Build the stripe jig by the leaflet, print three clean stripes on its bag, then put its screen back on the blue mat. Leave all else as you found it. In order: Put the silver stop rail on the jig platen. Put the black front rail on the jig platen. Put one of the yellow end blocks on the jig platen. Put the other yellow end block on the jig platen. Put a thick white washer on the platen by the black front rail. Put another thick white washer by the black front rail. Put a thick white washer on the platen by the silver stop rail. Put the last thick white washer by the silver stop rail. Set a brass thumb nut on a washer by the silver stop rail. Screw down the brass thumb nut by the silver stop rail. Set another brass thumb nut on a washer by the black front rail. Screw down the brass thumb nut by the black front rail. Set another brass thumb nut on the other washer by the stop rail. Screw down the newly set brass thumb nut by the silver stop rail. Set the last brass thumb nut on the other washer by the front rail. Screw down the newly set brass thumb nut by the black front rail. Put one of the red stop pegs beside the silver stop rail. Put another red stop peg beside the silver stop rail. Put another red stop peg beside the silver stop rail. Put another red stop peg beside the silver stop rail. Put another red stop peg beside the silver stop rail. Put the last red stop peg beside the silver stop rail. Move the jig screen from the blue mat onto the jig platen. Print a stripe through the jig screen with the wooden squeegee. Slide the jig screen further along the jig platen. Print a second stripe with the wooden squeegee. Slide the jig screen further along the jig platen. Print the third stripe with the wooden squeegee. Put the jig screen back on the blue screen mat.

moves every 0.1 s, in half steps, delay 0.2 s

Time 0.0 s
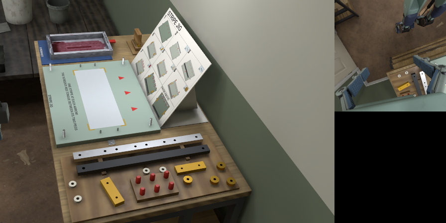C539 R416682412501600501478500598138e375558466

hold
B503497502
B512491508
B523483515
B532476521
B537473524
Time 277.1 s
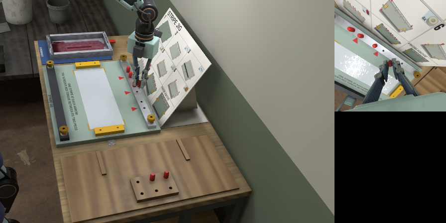C539 R496708548499600500594501465014e425593525

R498538515
R498526504
R499514499
hold
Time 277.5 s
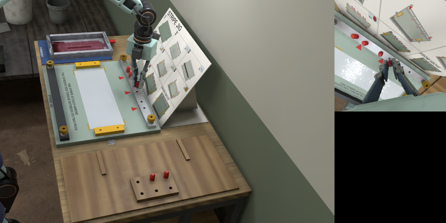C539 R495715554498600500594502465014e426599530

hold
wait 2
R501500504
R501504507499498499500
R501506507
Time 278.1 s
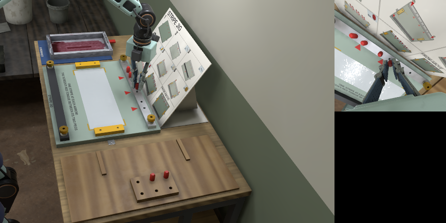C539 R495717554498600501594502465014e426600530

R501508504500498500500
R501506501
R500506500
R500506500
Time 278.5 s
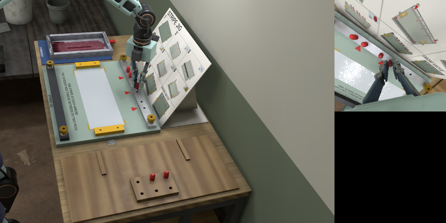C539 R495718555499600500594501466014e426601530

R500506500
R500506500
R500506500
R500508500
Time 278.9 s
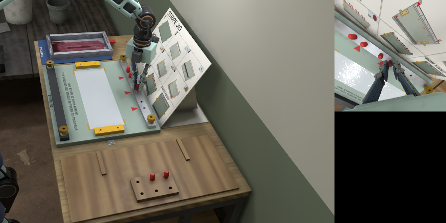C539 R495719555499600500594501467014e427602530

R500510500
R500510500
R500506500
R500504500
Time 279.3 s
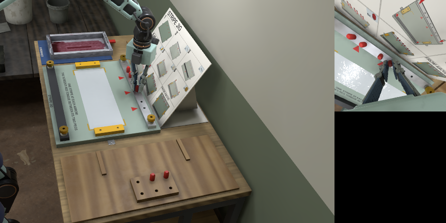C539 R495721555499600500594501467014e427603531

hold
hold
R500502500500500500511
hold
hold
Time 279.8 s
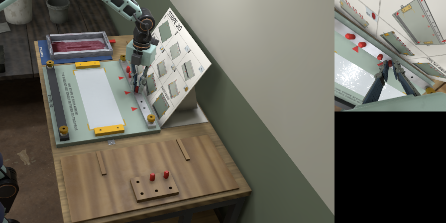C539 R495721555499600500594501467014e427603531

hold
R500496500
R500482500
R501466499
